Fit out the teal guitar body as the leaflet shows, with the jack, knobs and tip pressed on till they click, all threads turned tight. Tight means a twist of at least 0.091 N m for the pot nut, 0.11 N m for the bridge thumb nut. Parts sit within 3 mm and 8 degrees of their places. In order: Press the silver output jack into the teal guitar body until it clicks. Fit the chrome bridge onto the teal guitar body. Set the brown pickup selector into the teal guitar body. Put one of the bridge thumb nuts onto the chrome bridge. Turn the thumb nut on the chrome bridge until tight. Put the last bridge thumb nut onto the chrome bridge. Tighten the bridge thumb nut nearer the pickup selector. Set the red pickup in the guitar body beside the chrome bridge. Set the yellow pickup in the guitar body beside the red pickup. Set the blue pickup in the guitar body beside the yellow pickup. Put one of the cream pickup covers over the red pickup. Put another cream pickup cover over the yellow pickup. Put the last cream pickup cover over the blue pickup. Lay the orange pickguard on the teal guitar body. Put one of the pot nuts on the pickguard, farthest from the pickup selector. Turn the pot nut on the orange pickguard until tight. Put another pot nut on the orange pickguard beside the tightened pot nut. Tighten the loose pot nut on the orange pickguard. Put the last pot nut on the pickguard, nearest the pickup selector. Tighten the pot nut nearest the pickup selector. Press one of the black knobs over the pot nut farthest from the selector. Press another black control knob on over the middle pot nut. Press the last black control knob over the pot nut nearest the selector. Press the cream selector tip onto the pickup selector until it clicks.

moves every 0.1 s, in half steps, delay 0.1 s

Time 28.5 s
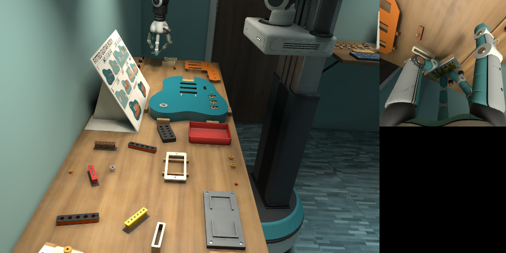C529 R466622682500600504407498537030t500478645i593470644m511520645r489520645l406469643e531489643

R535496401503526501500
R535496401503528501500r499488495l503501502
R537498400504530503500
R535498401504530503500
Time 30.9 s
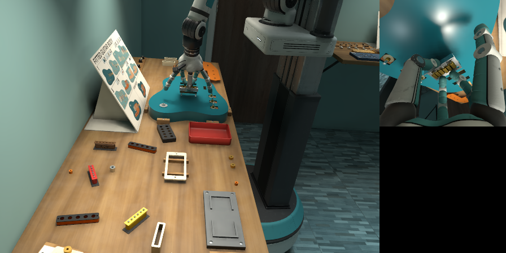C529 R508624560500598522498478598031t500476645i592470644m513519645r486519645l412472645e546472572

hold
hold
hold
hold
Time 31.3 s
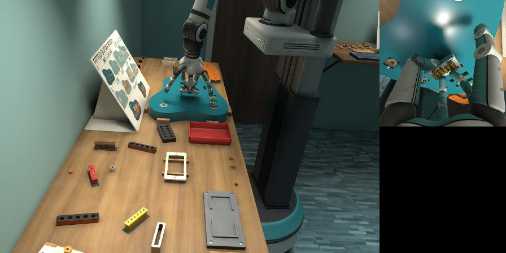C529 R508625559500598522499478598031t500476645i592470644m513519645r486519645l412472645e546472571

R500498504m503488496r498488496
R501498506
hold
hold
Rt500513494m500488495r500488495
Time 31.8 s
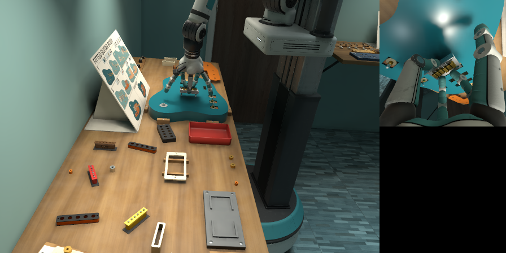C529 R508625560500598522499478598032t500476645i592470644m516519646r485519646l412472645e546472572

hold
R501508502502500499500m497487494r508492495
R500520500t500504498m491500498r509500498
R500522500t500489506i520494485m499511505r500510505l476492484
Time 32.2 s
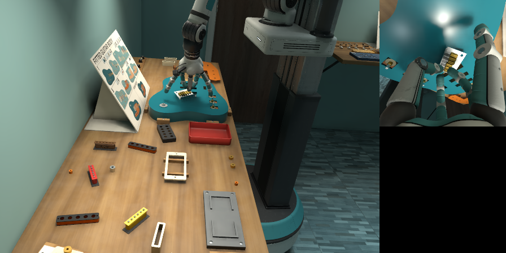C529 R508627560500597522499478597012t500489640i592470644m514507641r489509641l412472645e545473571

Rt500492507m499509506r498506506
R504500503500500500500m501504505r498503505
R504498503t500501502m499499502r501498502
Rt500504500m497496500r503496500l497499498
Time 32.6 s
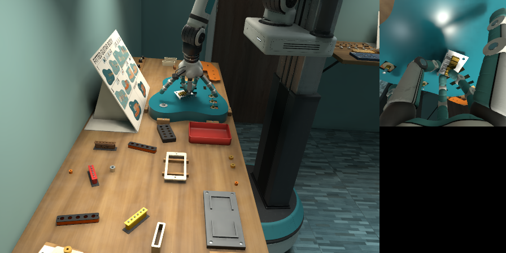C529 R508629559500597523499477597024t500481646i611464630m512516647r488516647l389464630e543475570

Rt500505500m496496499r504495499
Rt500505500m496496499r504495499
Rt500505500m497496500r503496500
Rt500505500m498496500r503496500
